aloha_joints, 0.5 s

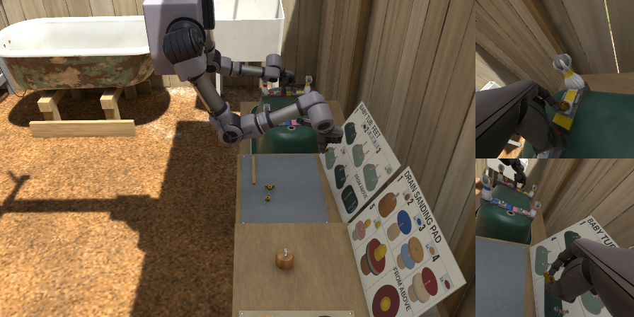R joints 18 -4 98 26 -92 -49, 525 -160 168, 0 0 -100, 57 82 0, 3, tips 15 34 124, 21 58 125, 5 45 63, -12 43 56, -28 40 51. L joints 0 25 77 -10 -53 62, 447 541 47, 4 4 -100, -62 -78 -6, 28, tips 15 -15 125, 23 -74 125, 5 -43 74, -11 -40 66, -27 -38 59. Torso joints 590. Base. Camera 236 -1461 1111, -3 80 -60, 100 1 -3
[-0.008, 0.434, 1.341, -0.174, -0.922, 1.078, 0.29, 0.015, -0.015, 0.125, 0.023, -0.074, 0.125, 0.005, -0.043, 0.074, -0.011, -0.040, 0.066, -0.027, -0.038, 0.059, 0.307, -0.068, 1.702, 0.452, -1.603, -0.851, 0.03, 0.015, 0.034, 0.124, 0.021, 0.058, 0.125, 0.005, 0.045, 0.063, -0.012, 0.043, 0.056, -0.028, 0.040, 0.051, 0.590, 0.000, 0.000, 0.000]

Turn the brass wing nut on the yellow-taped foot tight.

[0.083, 0.381, 1.265, -0.218, -0.928, 1.053, 0.33, 0.015, -0.015, 0.125, 0.024, -0.080, 0.125, 0.005, -0.043, 0.074, -0.012, -0.040, 0.065, -0.027, -0.038, 0.059, 0.307, -0.067, 1.703, 0.453, -1.604, -0.851, 0.00, 0.017, 0.047, 0.120, 0.021, 0.045, 0.120, 0.005, 0.045, 0.063, -0.012, 0.043, 0.056, -0.028, 0.040, 0.051, 0.589, 0.000, 0.000, 0.000]
